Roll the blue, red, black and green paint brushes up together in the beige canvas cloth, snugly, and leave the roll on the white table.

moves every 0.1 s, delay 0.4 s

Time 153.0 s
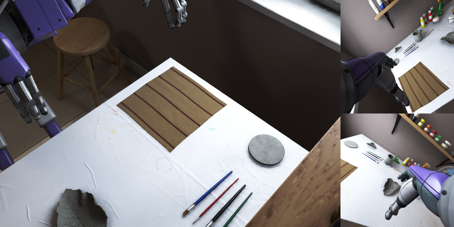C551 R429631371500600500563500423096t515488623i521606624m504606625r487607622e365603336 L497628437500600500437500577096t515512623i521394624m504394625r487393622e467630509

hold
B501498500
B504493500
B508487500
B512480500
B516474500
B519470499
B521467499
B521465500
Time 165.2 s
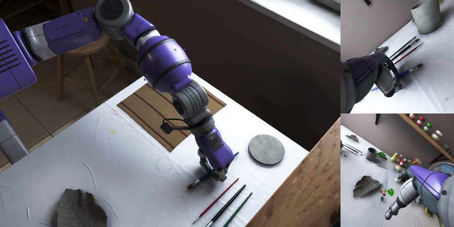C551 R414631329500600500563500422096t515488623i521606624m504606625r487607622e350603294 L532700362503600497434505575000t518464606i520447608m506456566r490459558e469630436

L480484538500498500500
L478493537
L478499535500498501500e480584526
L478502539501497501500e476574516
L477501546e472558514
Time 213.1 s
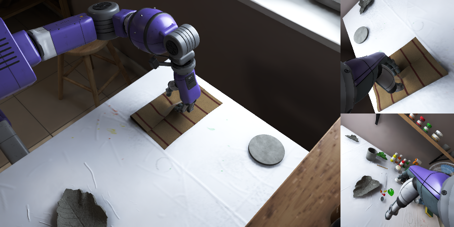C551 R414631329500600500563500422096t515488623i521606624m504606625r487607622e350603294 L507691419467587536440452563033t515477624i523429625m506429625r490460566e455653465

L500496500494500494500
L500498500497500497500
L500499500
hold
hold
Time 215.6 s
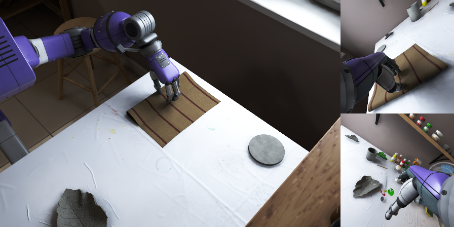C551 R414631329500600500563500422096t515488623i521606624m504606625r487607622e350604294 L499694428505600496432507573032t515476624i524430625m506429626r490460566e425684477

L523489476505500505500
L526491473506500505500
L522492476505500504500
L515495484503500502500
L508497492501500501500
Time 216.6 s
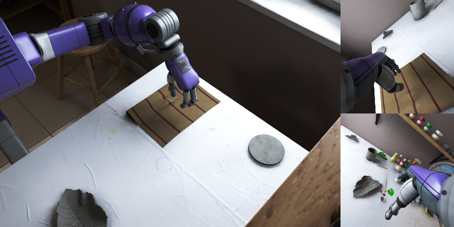C551 R414631329500600500563500422096t515488623i521606624m504606625r487607622e350604294 L510685416494600507432491573032t515477624i524430625m506429626r490460566e445666472

L511515488496500496500
L512518487495500496500
L509520491496501497500
L504519496498500498500
L501516499
L500511500
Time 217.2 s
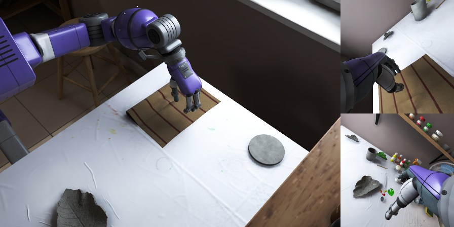C551 R414631329500600500563500422096t515488623i521606624m504606625r487607622e350604294 L513689412498600504432496573034t515477624i524429625m506428626r490460566e445667471

L500506500
Li500499500
hold
hold
Lt500495500i500504500m500505500
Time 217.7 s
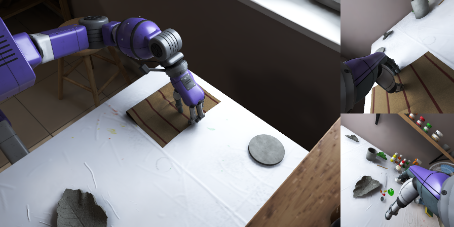C551 R414631329500600500563500422096t515488623i521606624m504606625r487607622e350604294 L516697410501600500432501573034t515478624i524429625m506429625r490460566e444669471

L501504500
Lm500505500
L501505499t500495500i500504500m500505500
L501505499t500495500i500504500m500505500
L501505499m500505500
L501505499t501493500i500504500m500505500
L501505499i500504500m500505500
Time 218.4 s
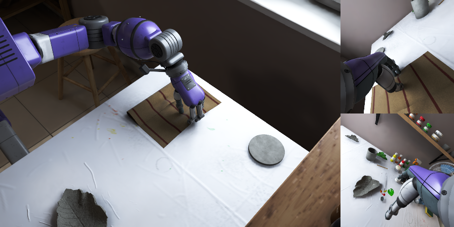C551 R414631329500600500563500422096t515488623i521606624m504606625r487607622e350604294 L516697409501600500432501573028t515476624i524433625m506433625r490460566e444669471

L502505499t501493499m500505500
Lt501492499i500504500m500505500
Lt501492499i500504500m500505500
L501505500m500505500
L501505499t500495500i500504500m500505500
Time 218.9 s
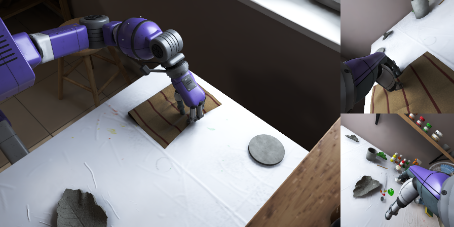C551 R414631329500600500563500422096t515488623i521606624m504606625r487607622e350604294 L517697409501600500432500573018t514473625i523439625m506441625r490460566e445668471

Lt500495500i500503500m500505500
L501505500t500495500i500503501m500505500
Lt501493500i500504501m500504500
Lt501493500i500504500
Lt501497499i500505499
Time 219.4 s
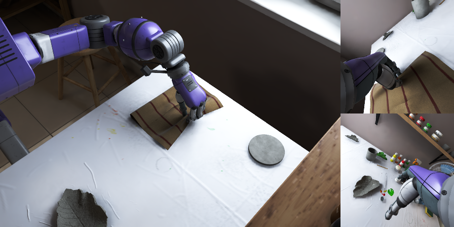C551 R414631329500600500563500422096t515488623i521606624m504606625r487607622e350604294 L517697408501600500432501573004t515466624i523445625m506448625r490460566e446668471

Lt501488496i499505498m499506497r500499499
Lt502480493i498507497m499509495r500500497
Lt502474491i497509496m499511494
L500505501i498508497r500500497
L498500503498500499500r500500497
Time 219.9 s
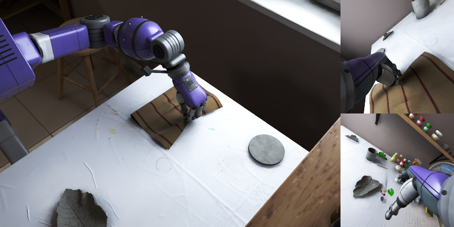C551 R414631329500600500563500422096t515488623i521606624m504606625r487607622e350604294 L517696408501600500432501573000t515465626i524450626m507451626r490460566e446668471

L496494505497500497500m502508495r500500497
L495488506496500496500r500500497
L495485505496500497500r500499497e492504505
L497490503497500498500r500499497
Lr500499497
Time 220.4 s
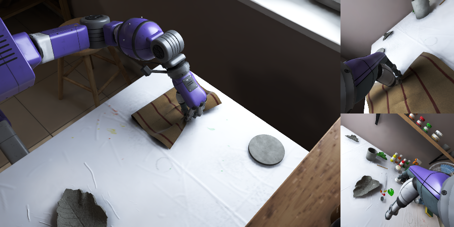C551 R414631329500600500563500422096t515488623i521606624m504606625r487607622e350604294 L517696408501600499432501573000t515461625i524451625m503454625r490460562e445668471

Lr500499498
hold
Lr500499499
Lr500499499
L499500501r500499499
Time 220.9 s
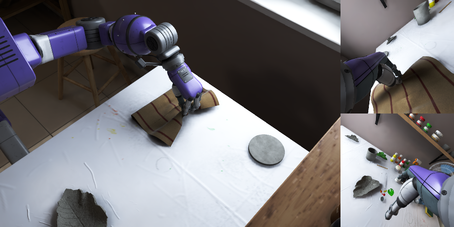C551 R414631329500600500563500422096t515488623i521606624m504606625r487607622e350604294 L516692410506600494432509573000t515461625i524451625m503454625r490459558e442671473

L497500504498500498500
L493499507495500496500
L488499513492501492500
L483499518489500489500
L480501522487500488500
L479502523487500488500
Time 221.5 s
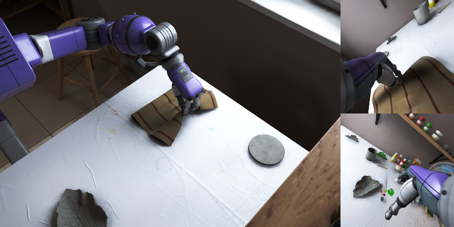C551 R414631329500600500563500422096t515488623i521606624m504606625r487607622e350604294 L515692411507599493432510573000t515461625i524451625m503454625r490457556e441672473

L479504523488500490500
L479505522490500492500
L480505522492500493500
L481503521494500494500
L482502519495500496500
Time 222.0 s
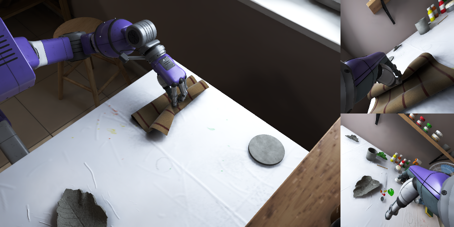C551 R414631329500600500563500422096t515488623i521606624m504606625r487607622e350604294 L507691419526593474437537568000t515461625i524451625m503454625r490457556e421689475

L484502517496501497500
L486502515497501497500
L488501513498500498500
L492500508
L497500503
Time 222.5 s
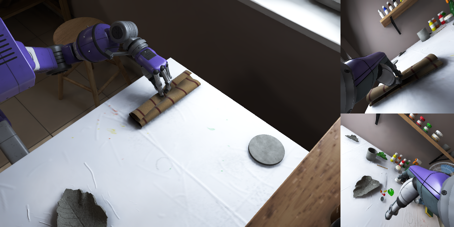C551 R414631329500600500563500422096t515488623i521606624m504606625r487607622e350604294 L497693430537585461442553562000t515461625i524451625m503454625r490457556e403700471

hold
hold
hold
L498500502501500501500t502479491
L497500504t502486494i498503498m503503497r500501502
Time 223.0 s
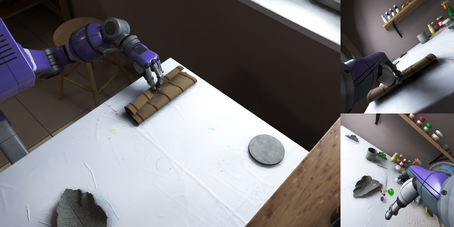C551 R414631329500600500563500422096t515488623i521606624m504606625r487607622e350604294 L492693435540582459444557560000t515461625i524451625m503454625r490457556e397702470

L496499505501500501500t501502498i500489501m504488500r500502506
L496500505502500502500t500514499i500485500m502479501r500502506
L495500505502500502500t498517500i500482500m501479500r500501506
L495499505502500502500t498515501i499486500m500484501r500501506
L494499507503500503500m501493500
L493498508504500503500t500502500i500498499
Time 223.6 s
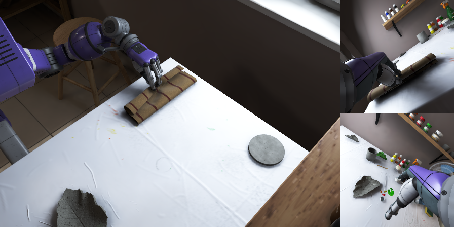C551 R414631329500600500563500422096t515488623i521606624m504606625r487607622e350604294 L491693437538583460444556561000t517460624i524448626m505451624r490458558e396701470

L492493508504500503500
L493489506505500505500
L501485499507500507500
L509485491510500510500
L516487483512500511500
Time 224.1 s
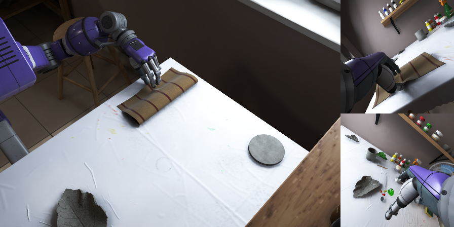C551 R414631329500600500563500422096t515488623i521606624m504606625r487607622e350604294 L488693440535587464441550564033t515477624i523429626m507429625r490460566e395698473

L520490478513500512500
L521492477512500511500
L519493479511500510500
L514495485508500507500
L509497490505500505500
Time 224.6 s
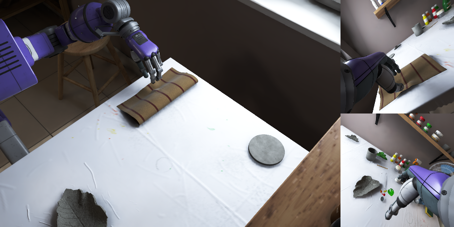C551 R414631329500600500563500422096t515488623i521606624m504606625r487607622e350604294 L489686439522595478435531570032t515477624i524430625m507429625r490460566e403685482

L505498495503500502500
L502499498
hold
hold
L500503500t500506500i500493500m500494500
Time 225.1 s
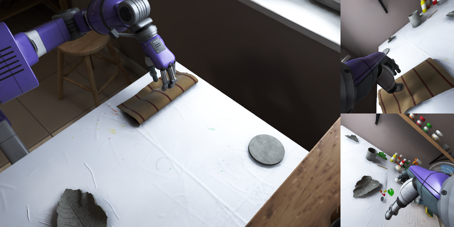C551 R414631329500600500563500422096t515488623i521606624m504606625r487607622e350604294 L497683430505600494432508573032t515477624i524430625m507429625r490460566e422670484

L501507499t500512500i500488500m500488500
L502512499500499501500t500516500i500484500m500484500
L502514498
L501513498501499501500
L501511499
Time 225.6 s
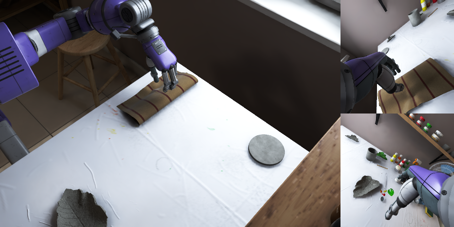C551 R414631329500600500563500422096t515488623i521606624m504606625r487607622e350604294 L497684429505600496432507573038t515479624i524427625m507426625r490460566e423670484

L501510499
L501509500
L500508500
L500507500
L500508500
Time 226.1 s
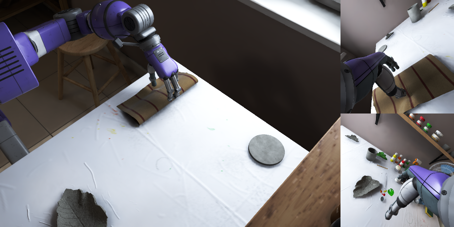C551 R414631329500600500563500422096t515488623i521606624m504606625r487607622e350604294 L498690429504600497431505572066t515493624i524413625m507412625r490460566e422671483

L500508500
L500507500
L500506500
L500504500
hold
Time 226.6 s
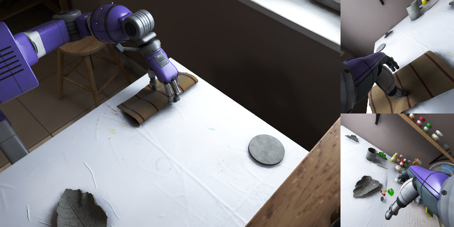C551 R414631329500600500563500422096t515488623i521606624m504606625r487607622e350604294 L498694429504600497431505572066t515494624i524413625m507412625r490460566e421672483

hold
Lt501493500i500506500m499505500
hold
Li500506500m500505500
Lt500494500i500506500m500505500
Lt500495500m500505500
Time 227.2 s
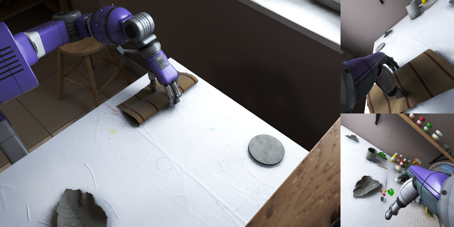C551 R414631329500600500563500422096t515488623i521606624m504606625r487607622e350604294 L498696428504600497431505572066t515494624i524413625m507412625r490460566e421673483

Lt500495500i500505500m500505500
Lt500495500i500505500m500505500
Lm500505500
Lt500496500i500504500m500505500
Lt500496500i499504500m500505500
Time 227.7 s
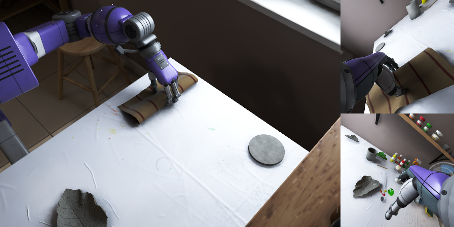C551 R414631329500600500563500422096t515488623i521606624m504606625r487607622e350604294 L498696429504600497431505572051t515487624i524422625m506421625r490460566e421673483

Lt500495500i499504500m500505500
Li500504500m500505500
Lt500496500i500504500m500505500
Lt500496500i500504500m500505500
Li500504500m500505500
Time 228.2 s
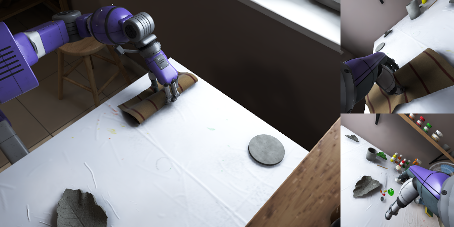C551 R414631329500600500563500422096t515488623i521606624m504606625r487607622e350604294 L498696429504600497431505572040t515483624i524428625m506428625r490460566e421673483

Lt501495500i500504500m500505500
Li500504500m500506499
Lt501495500i500505500m500506499
Lt500495500i500505500m500506500
Li500505500
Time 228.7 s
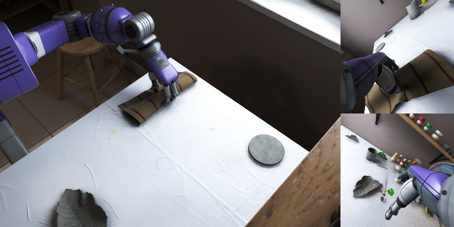C551 R414631329500600500563500422096t515488623i521606624m504606625r487607622e350604294 L498696428504600497431505572032t514481624i524433625m506434626r490460566e421673483

Lt500494500i500505500m500505500
Lt500495500i500505500m500506499
Lt500494500i500506500m500506499
Lt500493500i500506500m500506500
Lt500493500i500506500m500506500
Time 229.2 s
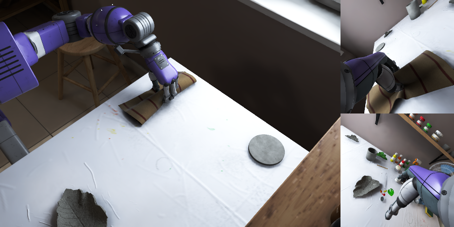C551 R414631329500600500563500422096t515488623i521606624m504606625r487607622e350604294 L498696428504600497431505572022t515477624i524439625m506440626r490460566e421673483

Lt500497499i499507499m500506499
Li499508498m500503498
Lt501492498i499504498m499504498
Lt501487498i499504499m499505498r500499498
Lr500500497
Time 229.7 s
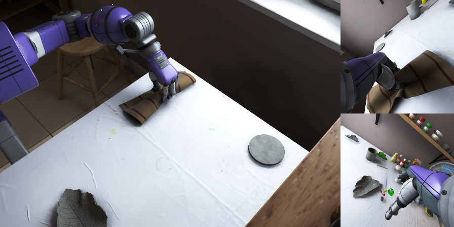C551 R414631329500600500563500422096t515488623i521606624m504606625r487607622e350604294 L498696428504600497431505572013t514474625i525446626m507446627r490460566e421673483

Li499503499m500504498
Lm500505498r500500497
Lt501490498i499504498r500500497
hold
Lr500499497
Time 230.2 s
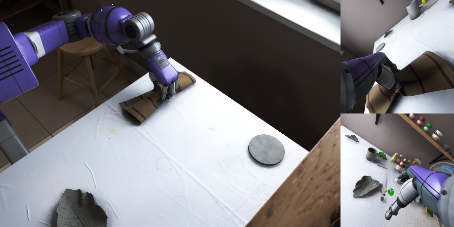C551 R414631329500600500563500422096t515488623i521606624m504606625r487607622e350604294 L498696428504600497431505572007t515471625i524448626m506448626r490460564e421673483

hold
L500500500
L502494498498500498500
L503488497497500497500
L503486496496500496500i499503499
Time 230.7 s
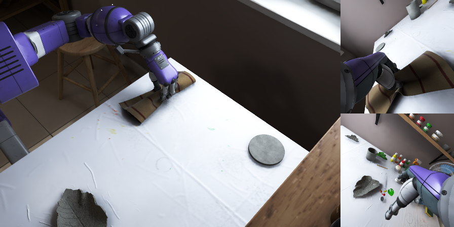C551 R414631329500600500563500422096t515488623i521606624m504606625r487607622e350604294 L498696428504600497431505572006t515470625i524449626m507449626r490459560e421673483

L504486495495500495500m500503499
L505485493492500492500
L505484492489500490500
L506483491488500489500
L507484489487500487500
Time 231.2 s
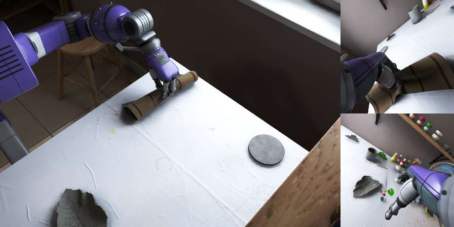C551 R414631329500600500563500422096t515488623i521606624m504606625r487607622e350604294 L500692427508599492432511572000t515466624i524450625m506451625r490459559e421673483

L508486488486500487500i499503499
L508490487486500487500
L509495486487500487500
L509497486487500487500e493522487
L510500486487500488500
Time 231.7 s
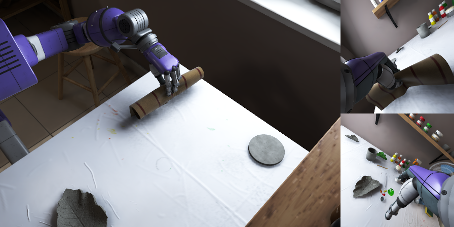C551 R414631329500600500563500422096t515488623i521606624m504606625r487607622e350604294 L504683421528592472437539567000t515466624i524450625m507452625r490459559e418681481

L509501488489500490500
L507502491492500492500
L504501494495500495500
hold
hold
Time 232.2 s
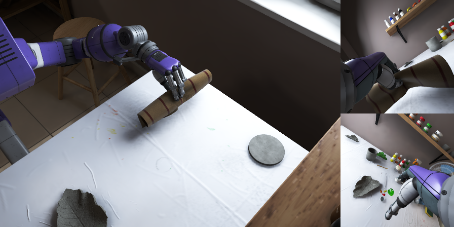C551 R414631329500600500563500422096t515488623i521606624m504606625r487607622e350603294 L509680413546575452449567554000t515466624i524450625m507452625r490459559e415692474

hold
hold
hold
hold
L494505506499500500500
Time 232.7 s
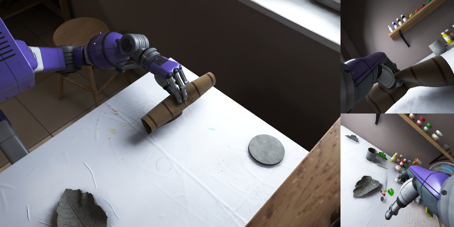C551 R414631329500600500563500422096t515488623i521606624m504606625r487607622e350603294 L511680411551569448453573550000t515466624i524450625m507452625r490459559e414697470

L488511512499500499500
L484514517
L483514518
L481514519
L481513519501501501500
L481512520502500502500
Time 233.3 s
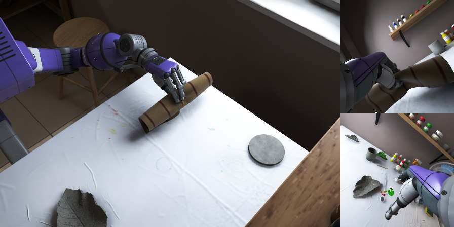C551 R414631329500600500563500422096t515488623i521606624m504606625r487607622e350603294 L509682413551568447453573549000t515466624i524450625m507452625r490459559e410699470

L483511518503500503500
L487509513506500506500
L493506509510500510500
L497504503512501512500
L500503500514500513500
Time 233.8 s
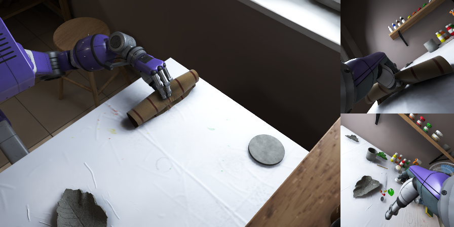C551 R414631329500600500563500422096t515488623i521606624m504606625r487607622e350603294 L499690424551569448453573550000t515466624i524450625m507452625r490459559e398703468

L501502498514500514500
L502501498514500514500
L503500497514500513500
L504500496515500513500i499503499
L504500496515500514500t500494499
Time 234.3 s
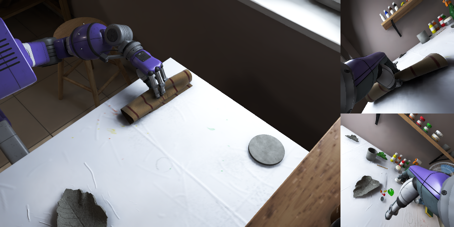C551 R414631329500600500563500422096t515488623i521606624m504606625r487607622e350603294 L495694428537585462442553562000t515466624i524450625m507452625r490459559e398692477

L504501496514500514500
L504501496513500512500
L504501496512500511500t501493498i499504499m499503499
L503501497510500509500
L502501498507500506500
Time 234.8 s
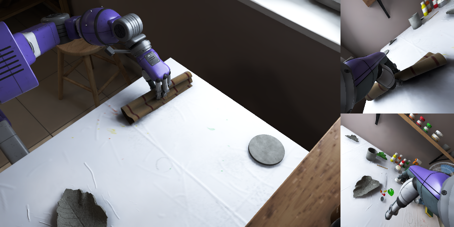C551 R414631329500600500563500422096t515488623i521606624m504606625r487607622e350603294 L495695427514598487433519571000t515466624i524451625m507452625r490459559e412675485

L500501499504500503500m500503498
L500500500501500501500
L500500500
hold
hold
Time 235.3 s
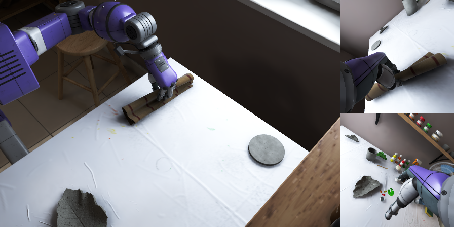C551 R414631329500600500563500422096t515488623i521606624m504606625r487607622e350603294 L496695427495600506431492572000t515467625i524451625m506452625r490459559e426664484

hold
Lt500500499i501495501m500494501r500500501
Lt500515501i503476503m500475503r500501504
Lt500527500i501466501m500464501r500501506
Lt500526500i501464500m499469500
